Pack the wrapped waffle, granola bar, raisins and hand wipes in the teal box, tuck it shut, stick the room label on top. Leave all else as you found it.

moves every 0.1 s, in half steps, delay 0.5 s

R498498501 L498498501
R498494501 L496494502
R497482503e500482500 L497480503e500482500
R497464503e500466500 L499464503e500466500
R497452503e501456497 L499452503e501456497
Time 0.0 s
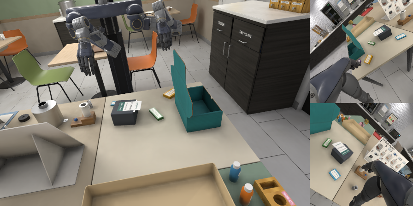C535 R409592477500600500516500401096t515488623i521606624m504606625r487607622l472604602e420592556 L505589536500600500484500599096t515512623i521394624m504394625r487393622l472396602e534583617

R496454502e500458496 L496452502e502458495
R498458501e499460498 L496456502e501460497
R498458501e500460500 L498458501e500460500
R498458501e500460500 L498458501e500460500
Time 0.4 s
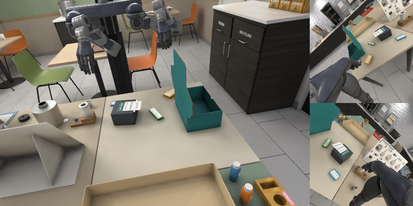C535 R409589477500600500516500401096t515488623i521606624m504606625r487607622l472604602e420590556 L505586536500600500484500599096t515512623i521394624m504394625r487393622l472396602e534581617

R497464503e499462503 L497464503e498464501
R497476503e498472505 L497476503e495474504
hold
hold
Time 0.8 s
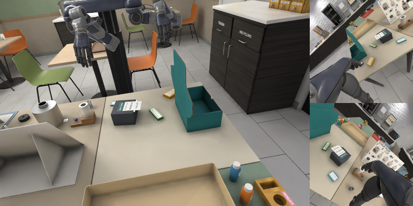C535 R409579477500600500516500401096t515488623i521606624m504606625r487607622l472604602e420581555 L505576536500600500484500599096t515512623i521394624m504394625r487393622l472396602e534572616

L498498501
hold
hold
hold
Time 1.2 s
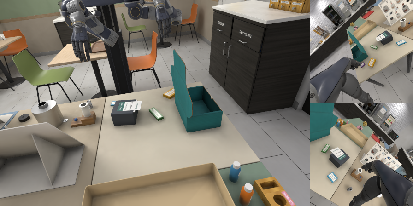C535 R409572477500600500516500401096t515488623i521606624m504606625r487607622l472604602e420573556 L505570536500600500484500599096t515512623i521394624m504394625r487393622l472396602e534564617

Li501500500r500505501
Lm501500500r500528499l501515506
R498498501 Li502500500m502500500r501560477l505546502
Lr502559452l507563477
Lr505534448l506547454
Ll504519458
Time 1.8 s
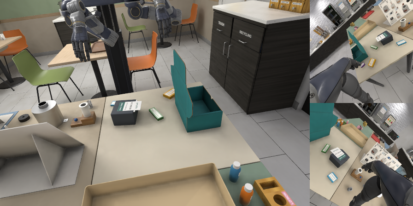C535 R409573477500600500516500401096t515488623i521606624m504606625r487607622l472604602e420573556 L505570536500600500484500599096t515512623i521394624m504394625r487393622l472396602e534564617

L496498502l500500480
Lr500499497l501500496
Ll501499497
Ri501500500r500495501 Ll501500498
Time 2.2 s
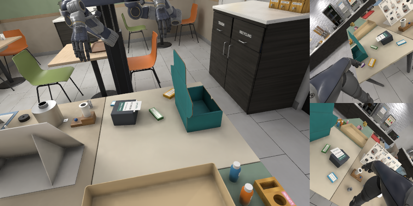C535 R409572477500600500516500401096t515488623i521606624m504606625r487607622l472604602e420573556 L505570536500600500484500599096t515512623i523395624m506394625r488452599l475443603e534564617

Rm501500500r500472499l501485506 Ll500499498
Ri502500500m502500500r501440477l505454502
Rr502442452l507437477
Rr505467448l506453454
Rr502492471l504482458
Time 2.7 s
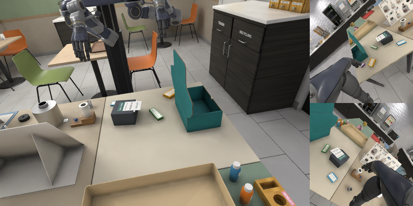C535 R409572477500600500516500401096t515488623i521606624m504606625r487607622l472604602e420573556 L505570536500600500484500599096t515512623i523394624m506394625r490460566l479462562e534564617

Rl500499479
Rr500500496l501500495
Rl501500497
R495494498497500499500
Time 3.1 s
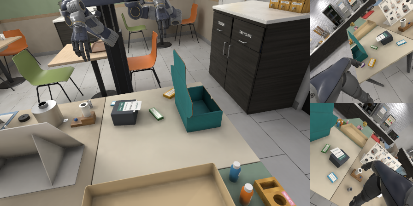C535 R409572477500600500516500401096t515488623i523605624m506606625r488548599l474557603e420573556 L505570536500600500484500599096t515512623i523394624m506394625r490459566l479461560e534564617

R489486494495502498500l500501499e494502490
R481474486490506496500e484508478
R476464480484508494500e480508472
R470456476482506492500e472510464
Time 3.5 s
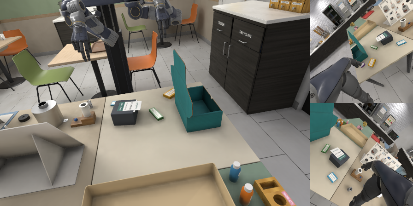C535 R409572477500600500516500401096t515488623i523606624m506606625r490540569l478538562e420573556 L505570536500600500484500599096t515512623i523394624m506394625r490459566l479461560e534564617

R466446475478508494500e463514457
R463440474475508493500e454516452
R462436477474506494500e449516450
R464436481472504494500e440518449
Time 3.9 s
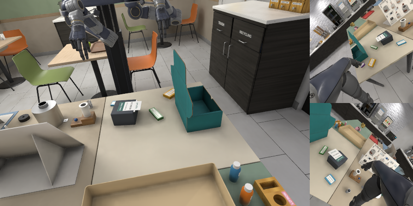C535 R407569475501600496514496401096t515488623i523606624m506606625r490540566l479539560e418573553 L505570536500600500484500599096t515512623i523394624m506394625r490459566l479461560e534564617

R468438485471502497500e429522449
R470444491472500501500e419522451
R478454498477496501500e412520456
R484468504480492504500e406520461
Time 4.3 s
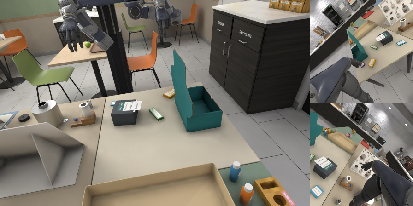C535 R401558469505598480507479402096t515488623i523606624m506606625r490540566l479539560e411576544 L505570536500600500484500599096t515512623i523394624m506394625r490459566l479461560e534564617

R490486508485490506500e401522470
R495506513490488508500e396520479
R499524518498486510500e398520489
R501544523505484511500e397518498
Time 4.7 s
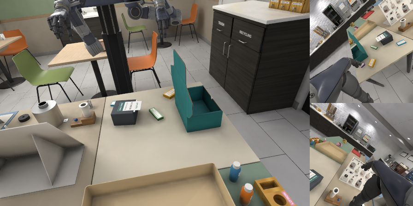C535 R394544464506591459505459409096t515488623i523606624m506606625r490540566l479539560e395580533 L505570536500600500484500599096t515512623i523394624m506394625r490459566l479461560e534564617

R503560527511484511500e398518506
R498576531517484510500e404516514
R496584536521486509500e409516521
R494590542525488507500e418514526
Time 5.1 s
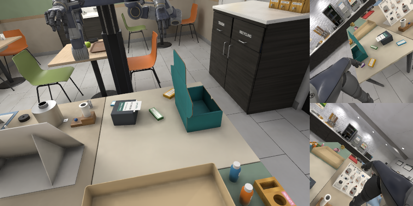C535 R392541465504586449514449415096t515488623i523606624m506606625r490540566l479539560e374584527 L505570536500600500484500599096t515512623i523394624m506394625r490459566l479461560e534564617

R489590546528488506500e425512529
R488586548530490505500e435508531
R487580551529492503500e444506532
R487572551529494501500e452506531
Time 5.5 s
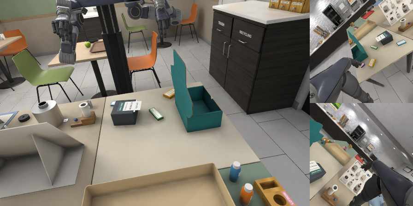C535 R393554471502590456528457414096t515488623i523606624m506606625r490540566l479539560e352588528 L505570536500600500484500599096t515512623i523394624m506394625r490459566l479461560e534564617

R490562548526496500500e461506525
R492550542522496502500e470502521
R491538534518498501500e477502518
R493526525513500499500e484502513
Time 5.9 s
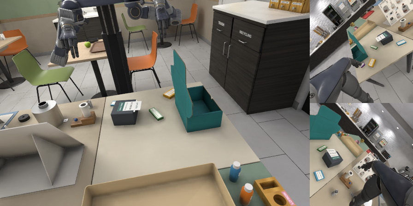C535 R391574481500597475537477410096t515488623i523606624m506606625r490540566l479539560e335591534 L505570536500600500484500599096t515512623i523394624m506394625r490459566l479461560e534564617

R496514517506500500500e492500506
R497504508503498501500
hold
hold
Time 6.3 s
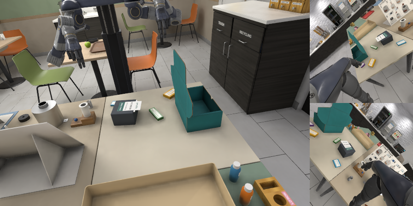C535 R389589492500600494540495409096t515488623i523606624m506606625r490540566l479539560e326592541 L505570536500600500484500599096t515512623i523394624m506394625r490459566l479461560e534564617

hold
hold
hold
R499498503
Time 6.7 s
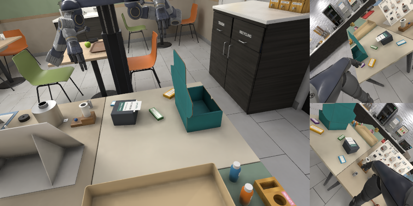C535 R388593496500600500541500409096t515488623i523606624m506606625r490540566l479539560e324593543 L505570536500600500484500599096t515512623i523394624m506394625r490459566l479461560e534564617

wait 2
L500514489t500497501i501506501m500503500
L503534475499498498500t500489501i501514501m500512500
L505550461499494498500t500488501i500509501m500512500
L510560450499494498500t500494500i500505500m500510500
L515566437499492498500t500496500i500502500e494526470
L520568424497488499500t500495501i500503500r500500499l500500499e494522459
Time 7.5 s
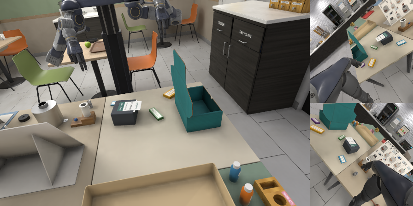C535 R388592496500600500541500409096t515488623i523606624m506606625r490540566l479539560e324593542 L505570536500600500484500599096t515512623i523394624m506394625r490459566l479461560e534564617

L527568413497484497500t500486501i500507500m500505500r500500497l500500498e493522447
L531566409497480497500t500497500i500501500m500502500r499500500l500500499e492520438
L529564410497474499500t500492500i500503500m500505500r500500499l500500499e489518433
L525566414497468499500t500506499i500497500m500498500r500500502l500500501e486518430
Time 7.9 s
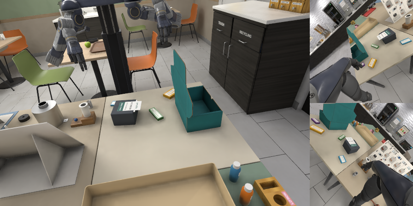C535 R388592496500600500541500409096t515488623i523606624m506606625r490540566l479539560e324593542 L507580527500600500481500598080t515501624i524406626m506406625r490459566l479461560e532570613

R497498503 L517568421497464499500e480520430
L510568431497462499500e474522433
L500566444496464500500t500503500e471524441
L493564457496468500500e471524451
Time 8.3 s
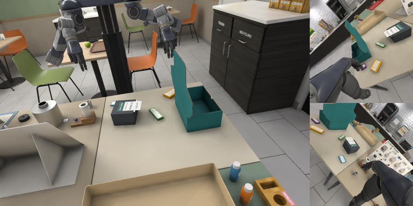C535 R388592496499600500541500409096t515488623i523606624m506606625r490540566l479539560e324593543 L512596509501600500470501595066t515492625i524411626m506411625r490460564l479461559e531574602

L490556470497474499500
L492544480497480499500
L494524492
L497506499500496500500
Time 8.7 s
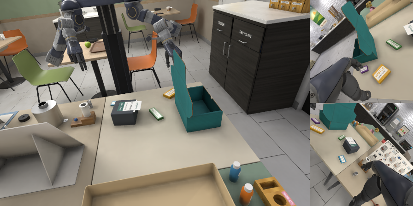C535 R388592496499600500541500409096t515488623i523606624m506606625r490540566l479539560e324593543 L517611491501600500447501585073t515497624i524409626m506409625r490460566l479461559e527578587

hold
hold
hold
hold
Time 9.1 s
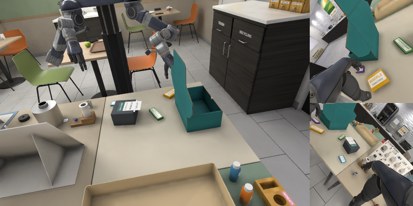C535 R388592496500600500541500409096t515488623i523606624m506606625r490540566l479539560e324593543 L515623484501600499431502573074t515498625i524409626m506409625r490460566l479461560e521583579

hold
L499496503
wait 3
L499514503
L499530503
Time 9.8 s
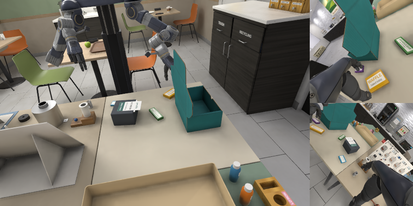C535 R388592496500600500541500409096t515488623i523606624m506606625r490540566l479539560e324593543 L515624483501600499430502571074t515498625i524409626m506409625r490460566l479461560e521583578

L501546502
L501556502e490518506
L499560503498502501500e490518506
L499552503
L499536503
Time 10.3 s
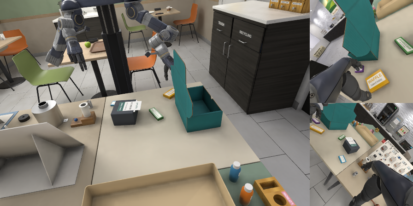C535 R388592496500600500541500409096t515488623i523606624m506606625r490540566l479539560e324593543 L515625483502600499430502572074t515498625i524409626m506409625r490460566l479461560e520584578

L498522501500500500500
L498510501
hold
hold
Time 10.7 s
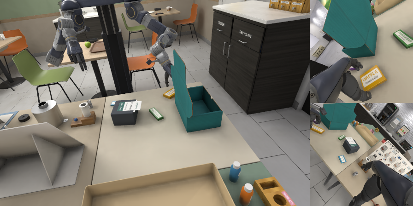C535 R388592496500600500541500409096t515488623i523606624m506606625r490540566l479539560e324593543 L515637483501600499430502572074t515498625i524409626m506409625r490460566l479461560e518588580

hold
L501502502
L501506502
L499506503
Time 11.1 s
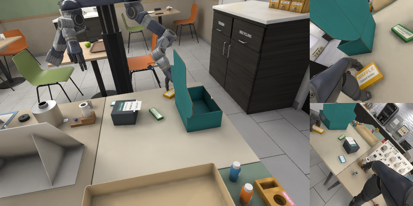C535 R388592496500600500541500409096t515488623i523606624m506606625r490540566l479539560e324593543 L515643483501600499431502572074t515498625i524409626m506409625r490460566l479461560e517590580

hold
L499506503
hold
Lt500496500i500503500m500504500
Lt500495500i500504500m500505500
Li500504500
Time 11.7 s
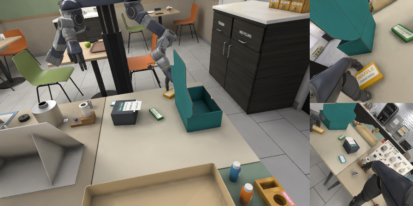C535 R388592496500600500541500409096t515488623i523606624m506606625r490540566l479539560e324593543 L515643483501600498431502572075t515499624i524409626m506409625r490460566l479461560e517590580

Lt500494500i500504500m500505500
Li500504500m500505500
Lt500494500i500504500m500505500
Lt500493500i500504500m501505500
Li500504500m501505500
Lt500493500i500505500m500505500
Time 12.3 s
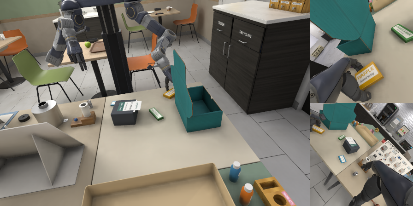C535 R388592496500600500541500409096t515488623i523606624m506606625r490540566l479539560e324593543 L515643483501600499431501572070t515498624i524413626m506413625r490460566l479461560e517590580

Lt500493501i500505500m500505500
Lt500493501i500505500m500505500
Li500505499m500505500
Lt501499500i500502500m500505500
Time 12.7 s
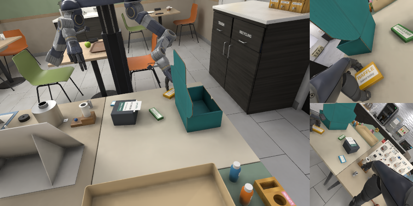C535 R388592496500600500541500409096t515488623i523606624m506606625r490540566l479539560e324593543 L515643483501600499431501572063t515496624i524418626m506418625r490460566l479461560e516590580

Lt501495500m500501500r500500499
Lt501490500i500503500m500502499r500500497l500500498
Lt501485500i499505499m500503499l501500497
L501504502r500500497
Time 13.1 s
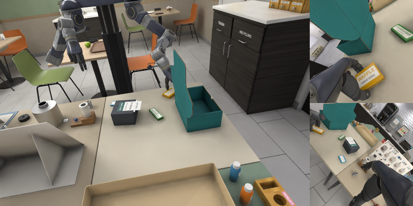C535 R388592496500600500541500409096t515488623i523606624m506606625r490540566l479539560e324593543 L515643483500600499431501572056t514494624i524423626m506423625r490460566l479461560e516590580

L501492502i499506499m500504499r500500497l501499497
L500476504t501486499r500500497
L492454508499504498500m500505499r500500497l500500498e513484501
L484438513500508500500r500500497l500500498e519478503
L472422522502514499500e520476507
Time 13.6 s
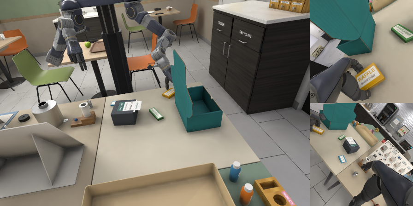C535 R388592496500600500541500409096t515488623i523606624m506606625r490540566l479539560e324593543 L515643483500600499431501572054t515494624i524425625m507425625r490460564l479461557e517590580

L463414531502520499500r500499497l500499498e522474510
L449412539503530501500e523472514
L439416547504538500500e522474517
L433422556504544500500t500487500r499499499l500499499e523474523
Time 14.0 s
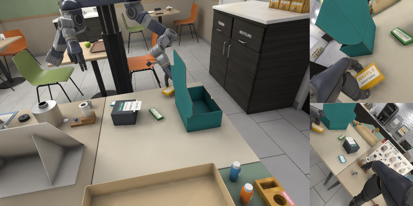C535 R388592496499600500541500409096t515488623i523606624m506606625r490540566l479539560e324593543 L514637484501600499432502574053t515492624i523424625m507424625r490460560l479460555e518589581

L431430563503550501500e524474531
L435438566503556501500
L436446566503560501500r500499499l500500499
L444452563501560502500
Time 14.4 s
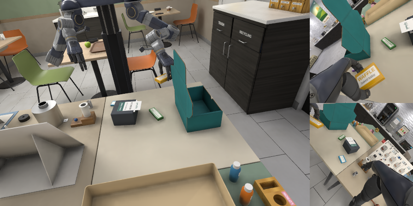C535 R388592496500600500541500409096t515488623i523606624m506606625r490540566l479539560e324593543 L505619491501600500447501585053t515492624i523424625m507424625r491459557l479459552e523583584

L453454559500556504500
L463460552500548504500
L470466543499540503500
L477472533501532502500e507486512
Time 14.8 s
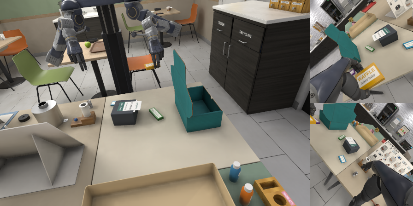C535 R388592496500600500541500409096t515488623i523606624m506606625r490540566l479539560e324593543 L490604505502600501483499598053t514492624i523424625m507424625r490458557l478458551e528578591

L484478524501524502500e508486508
L490488513500514500500
L496496506
hold
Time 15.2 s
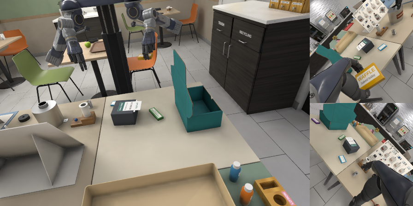C535 R388592496500600500541500409096t515488623i523606624m506606625r490540566l479539560e324593543 L481595517501600500522500598053t514492625i523424625m507424625r490457556l478458551e530576598

L499498503501500502500
hold
hold
L500500500
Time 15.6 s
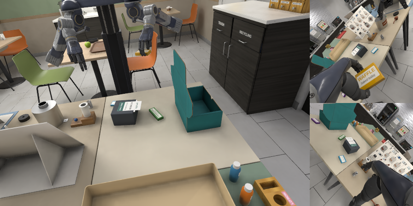C535 R388592496500600500541500409096t515488623i523606624m506606625r490540566l479539560e324593543 L478592521501600500536500593053t514492625i523424625m507424625r490457556l478458551e531574600

B504504504
B512511510
B521519516
B528527523
B534534529
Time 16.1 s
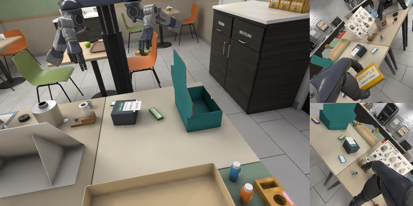C535 R388592496500600500541500409096t515488623i523606624m506606625r490540566l479539560e324593542 L478591521500600500536500593053t514492625i523424625m507424625r490457556l478458551e531574600

B539538533
B543542536
B545545538
B546546539
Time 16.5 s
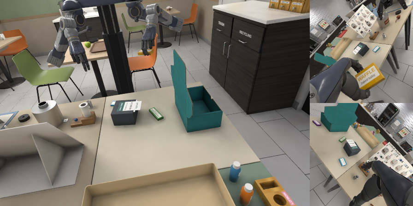C535 R395592492500600500544500410096t515488623i523606624m506606625r490540566l479539560e331593536 L485591519500600500534500594053t514492625i523424625m507424625r490457556l478458551e537574599

B546544538
B544542536
B540539533
B534534530
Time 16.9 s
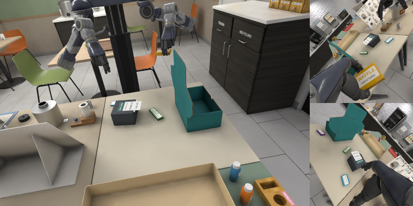C535 R428592477500600500552500415096t515488623i523606624m506606625r490540566l479539560e358593515 L514592513500600500524500597053t514492625i523424625m507424625r490457556l478458551e557574599

B528528524
B522521518
L492496501499500498500 B514513511
hold
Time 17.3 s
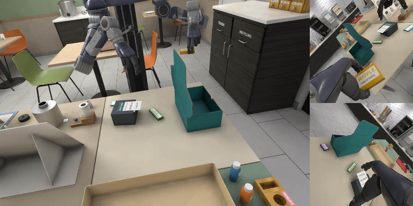C535 R467593464499600500562501421096t515488623i523606624m506606625r490540566l479539560e393593494 L549592510499600500513500599053t514492625i523424625m507424625r490457556l478458551e581574600

L492496501
hold
hold
hold
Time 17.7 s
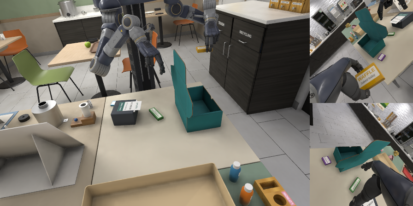C535 R493592459499600500568501426096t515488623i523606624m506606625r490540566l479539560e417593483 L571592511499600500505500600053t514492625i523424625m507424625r490457556l478458551e596574603

hold
hold
hold
hold
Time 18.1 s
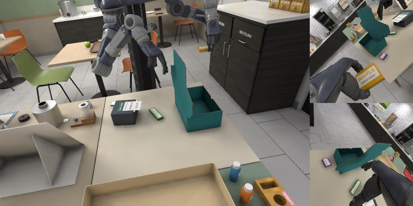C535 R494592459500600500568500427096t515488623i523606624m506606625r490540566l479539560e419593482 L572591511500600500505500600053t514492625i523424625m507424625r490457556l478458551e597574603

L490504482
L484512461500502500500
L474518444
L468520429500502500500
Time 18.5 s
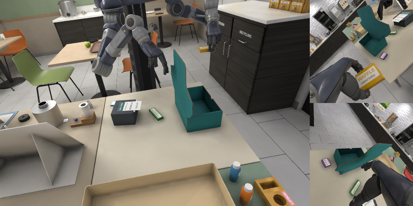C535 R496593458499600500568501427096t515488623i523606624m506606625r490540566l479539560e419593482 L573592510500600500504500600053t514492625i523424625m507424625r490457556l478458551e597574603

L461524412500504500500
L454530400497508499500e500496396
L449532389497510499500e491494391
L449534383497512499500e481496387
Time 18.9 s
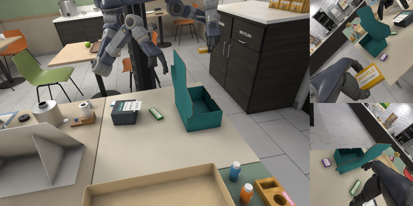C535 R495592459500600500568500427096t515488623i523606624m506606625r490540566l479539560e419593482 L571593507500600500505500600053t514492625i523424625m507424625r490457556l478458551e598574599

L448536381498514501500e469498389
L448534381497518499500e460496393
L450532385496520500500e454494400
L453530394496520500500e449494409
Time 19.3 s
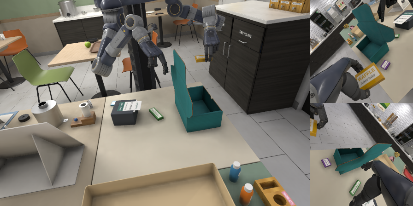C535 R495592459499600500568500427096t515488623i523606624m506606625r490540566l479539560e419593482 L563599488500600500509500600053t514492625i523424625m507424625r490457556l478458551e600573579

L461526408496518500500e448494422
L468522423496516502500e449494435
L475516441496514502500
L481510456496510500500
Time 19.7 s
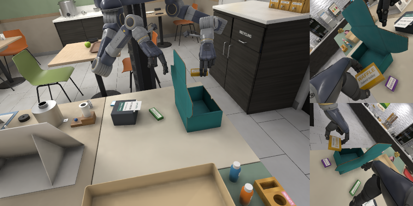C535 R495592458499600500568500427096t515488623i523606624m506606625r490540566l479539560e419593482 L552607461500600501520499598053t514492625i523424625m507424625r490457556l478458551e593572554

L490504476497506499500t502487499i501506499m499506499
hold
hold
hold
